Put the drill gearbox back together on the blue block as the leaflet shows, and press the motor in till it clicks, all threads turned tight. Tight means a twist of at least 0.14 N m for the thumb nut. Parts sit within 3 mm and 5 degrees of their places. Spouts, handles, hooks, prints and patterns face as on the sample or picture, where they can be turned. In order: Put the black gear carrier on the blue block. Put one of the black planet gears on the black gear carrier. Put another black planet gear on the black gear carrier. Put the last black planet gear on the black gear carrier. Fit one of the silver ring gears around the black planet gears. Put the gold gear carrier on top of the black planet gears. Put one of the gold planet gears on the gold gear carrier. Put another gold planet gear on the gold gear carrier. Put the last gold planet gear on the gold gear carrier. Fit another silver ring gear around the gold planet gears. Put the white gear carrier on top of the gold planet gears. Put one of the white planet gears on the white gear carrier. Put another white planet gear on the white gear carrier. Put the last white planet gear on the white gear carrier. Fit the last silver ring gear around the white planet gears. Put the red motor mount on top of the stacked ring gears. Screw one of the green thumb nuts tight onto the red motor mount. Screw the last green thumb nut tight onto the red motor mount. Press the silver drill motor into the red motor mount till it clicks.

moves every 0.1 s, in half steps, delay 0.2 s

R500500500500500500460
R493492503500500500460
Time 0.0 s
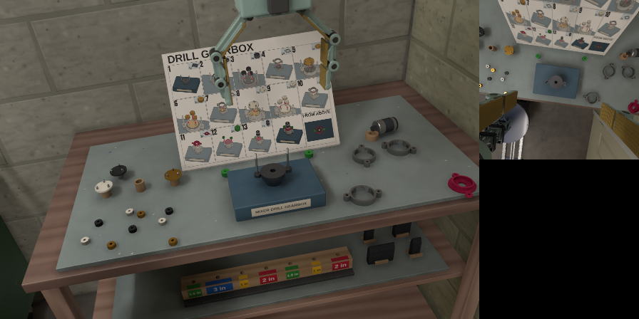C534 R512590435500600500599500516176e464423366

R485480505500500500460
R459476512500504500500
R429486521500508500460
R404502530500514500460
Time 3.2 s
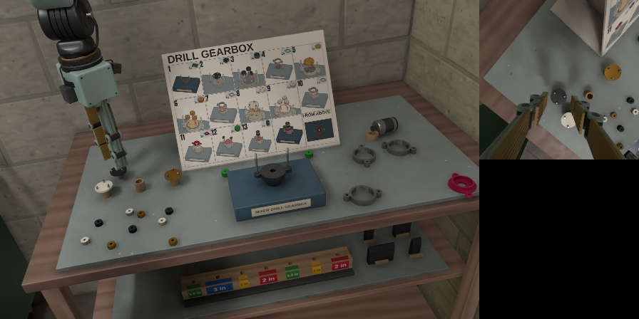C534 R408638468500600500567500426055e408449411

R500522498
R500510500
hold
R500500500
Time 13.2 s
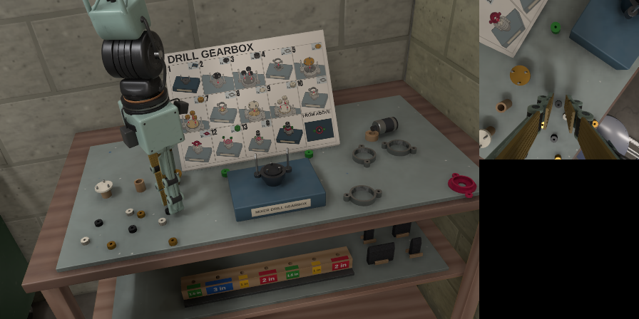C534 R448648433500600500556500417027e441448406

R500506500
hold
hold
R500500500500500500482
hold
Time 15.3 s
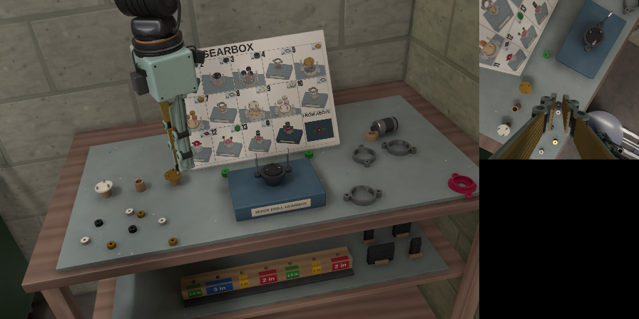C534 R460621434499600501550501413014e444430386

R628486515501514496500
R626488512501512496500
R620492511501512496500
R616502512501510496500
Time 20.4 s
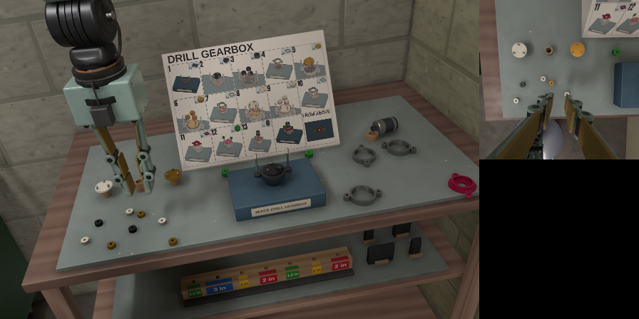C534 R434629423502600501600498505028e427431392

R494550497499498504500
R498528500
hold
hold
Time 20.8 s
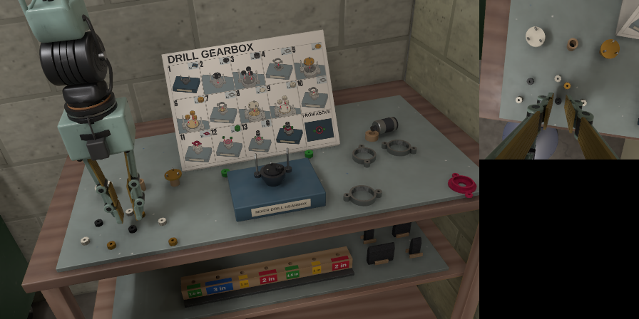C534 R427644421501600500598499517028e424442404

hold
hold
R500512500
R500522500
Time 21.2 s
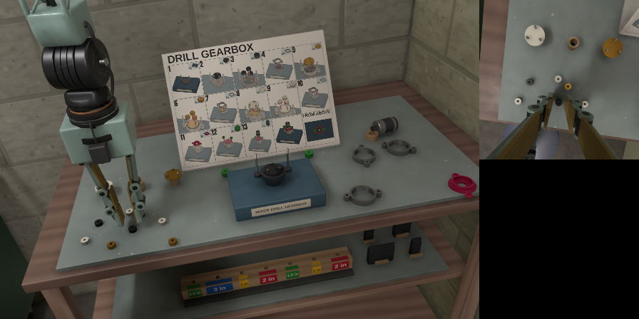C534 R427645421500600500599500517028e425444405

R502524502
R500518500
R500510500
R500506500
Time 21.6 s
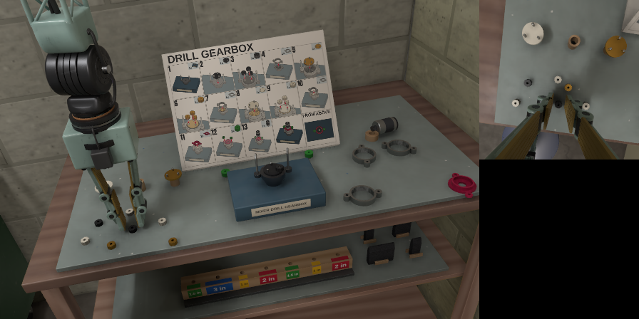C534 R427649421500600500599500517028e425447408

hold
R500500500500500500482
hold
hold
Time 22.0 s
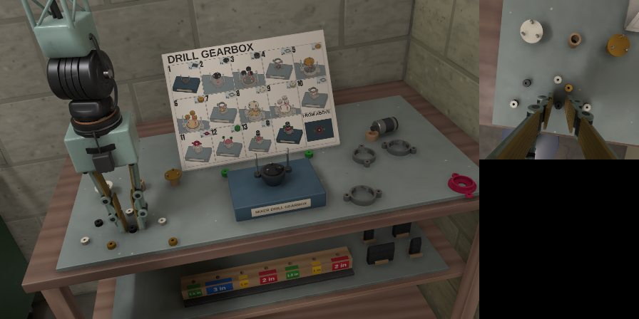C534 R427650421500600500599500517028e425448409

hold
hold
R500500500500500500493
hold
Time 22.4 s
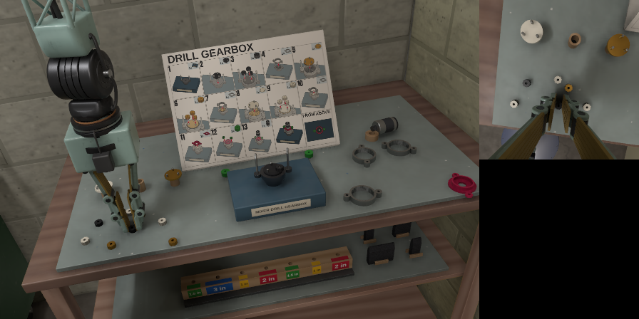C534 R427650421500600500599500517015e425448409

hold
R500480500
R502458500500498500500
R514426503500488500500
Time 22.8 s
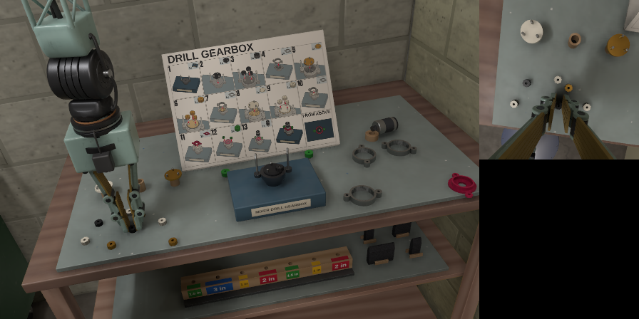C534 R427650421500600500599500517015e425448409

R529410508500476500500
R557406511498458500500
R582420518498444500500
R602444522498438500500
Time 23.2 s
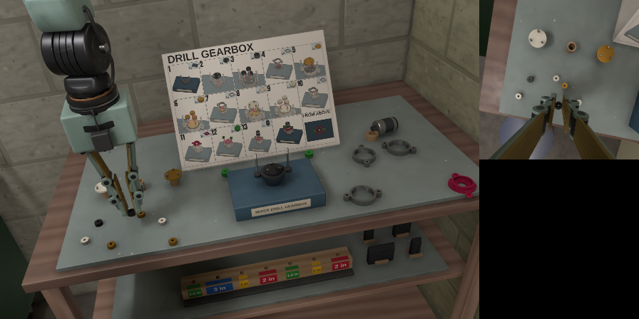C534 R430636422500600501597500526015e426436398

R610462523498438500500
R615474526500438498500
R617476525501438496500
R617478525501438496500
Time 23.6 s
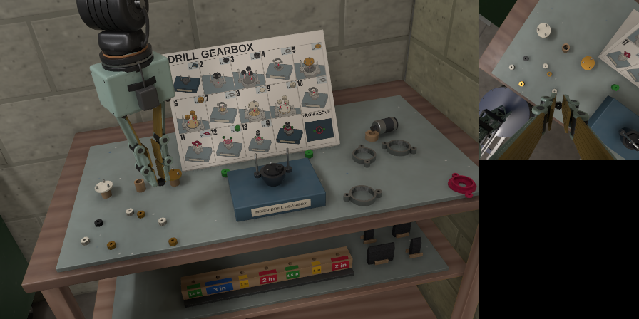C534 R450622426498600500576501565015e438428386

R619478525501436494500
R621480526501436494500
R623484526501440496500
R613498524501452496500
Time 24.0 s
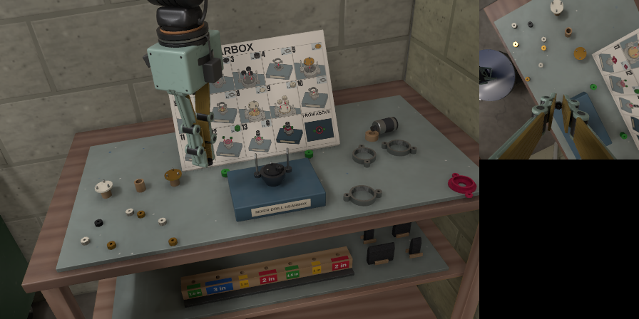C534 R471618431498600500544501590015e452429381

R592514520501472496500
R559536513501488494500
R527558507
R506564501
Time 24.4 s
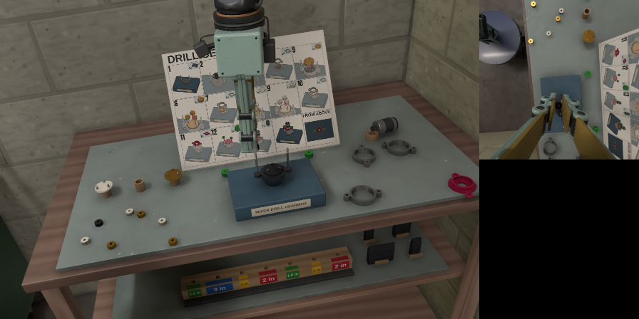C534 R497616437498600499505501600015e465434381

R500550498
R498530500
hold
hold
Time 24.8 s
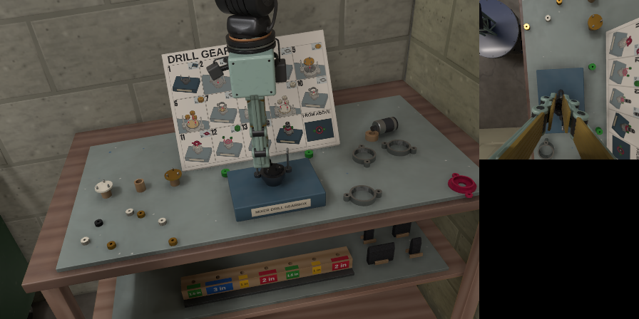C534 R501627438500600499503501600015e469441386

hold
hold
R500502500
R500506498
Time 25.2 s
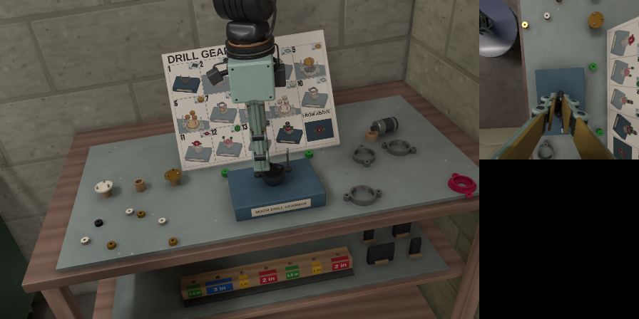C534 R501628438500600500503500600015e470442387

R500508498
R500510500
R500508500
R500508500
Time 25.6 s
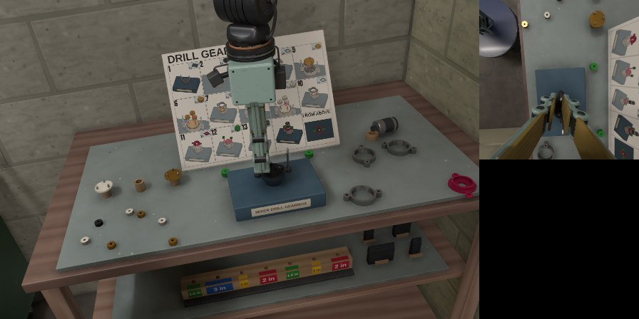C534 R501630438500600500503500600015e470443388

R500506500
R500506500
R500506500
hold
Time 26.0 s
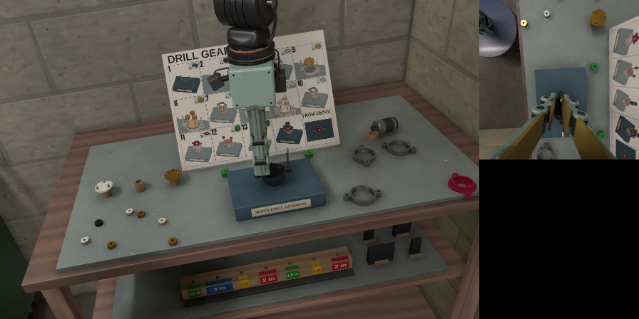C534 R501631438500600500503500600015e471444388

hold
R500502500500500500510
R500502500500500500504
hold
hold
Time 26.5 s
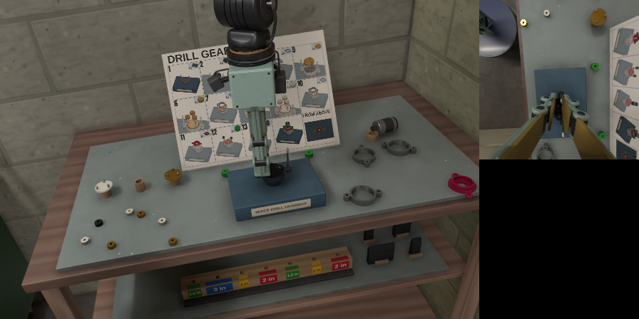C534 R501632438500600500503500600015e471444389

hold
hold
R500490500
R500474500
R500452500
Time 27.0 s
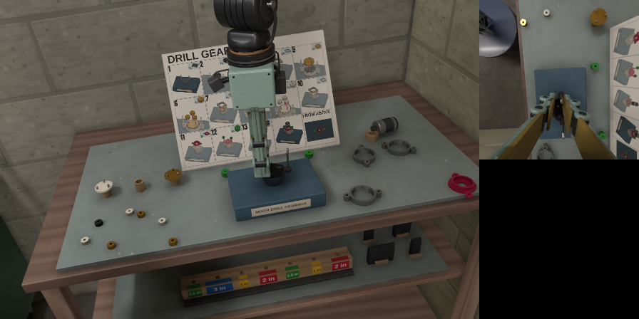C534 R501632438500600500503500600019e471444389

R500434500
R488430498
R466446495500502502500
R438470494500506502500
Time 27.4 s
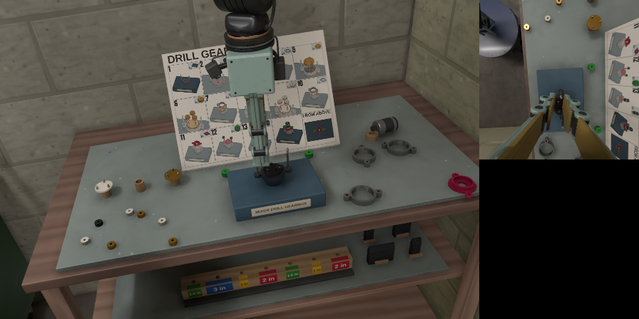C534 R501625438501600500503500600019e468438384

R408488492500514500500
R386500488498520500509
R378510487498524502500
R378516487500526502500
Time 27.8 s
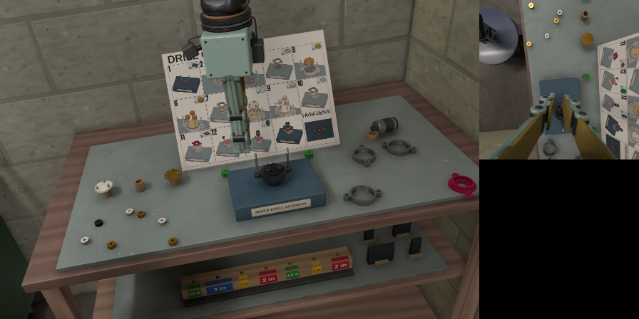C534 R492615437500600501507499600019e458430380

R376518486499528504500
R374518486499528504500
R376518486499528504500
R376518486499528504500
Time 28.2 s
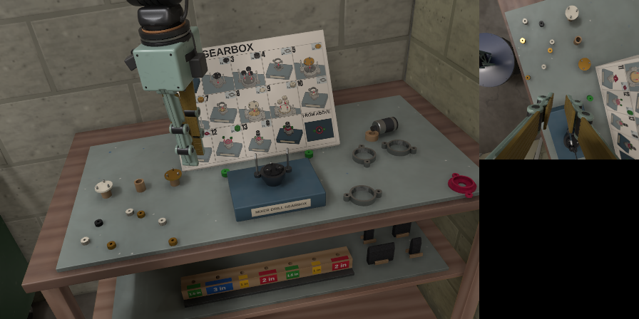C534 R466617434502600501525499597028e443427383

R378518487499528504500
R378520487499528506500
R376524486499526506500
R386540488499526504500
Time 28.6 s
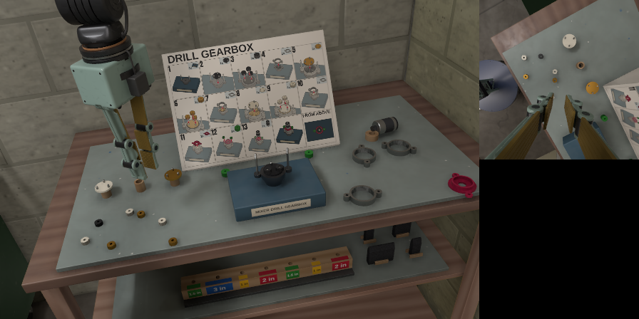C534 R436621430502600500547499588028e426427387

R398562488499524504500
R422578491499518504500
R454580495501510504500
R480568498501504504500
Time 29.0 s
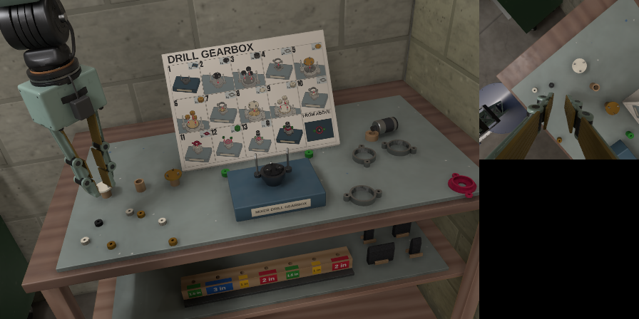C534 R414627428502600500562499579028e409432395

R496548499
R498528500
hold
hold
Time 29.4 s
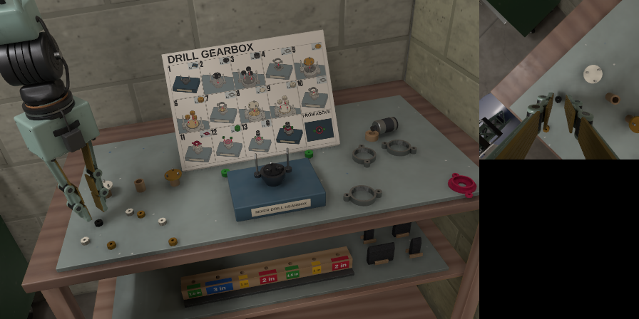C534 R405644427501600500567500574028e405443406

hold
hold
R500512502
R500522502
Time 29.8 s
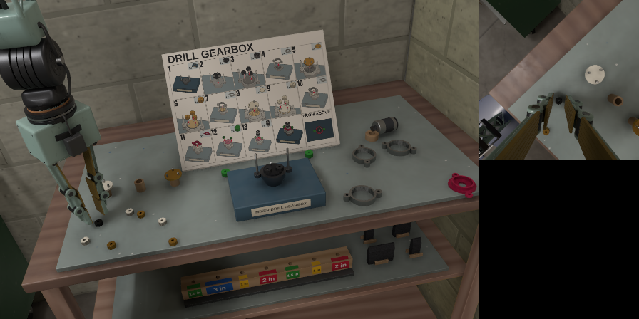C534 R405645427500600500567500574028e405444407

R500524502
R500518498
R500510498
R500506500
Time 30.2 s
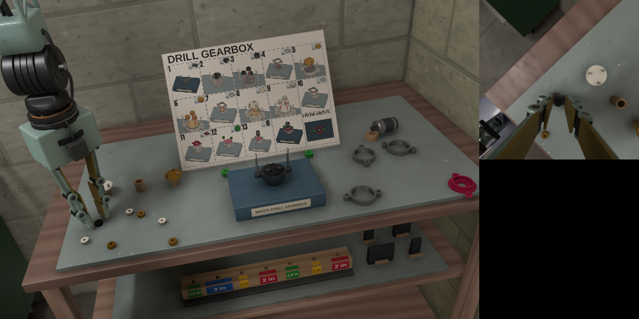C534 R405649427500600500567500574028e405447409

hold
R500500500500500500482
hold
hold
